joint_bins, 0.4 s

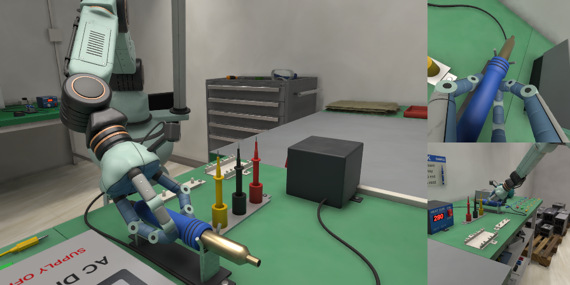R joints 11 49 70 70 33 -7, 740 -18 57, 62 38 -69, 53 -85 0, 16, tips 0 -38 146, 6 3 144, -4 1 143. Torso joints 211. Base. Camera 1110 -83 288, -91 33 -26, 35 94 -3

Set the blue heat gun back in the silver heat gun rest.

128 128 128 128 128 128 56 128 106 133 152 142 142 102 143 146 128 128 128 128
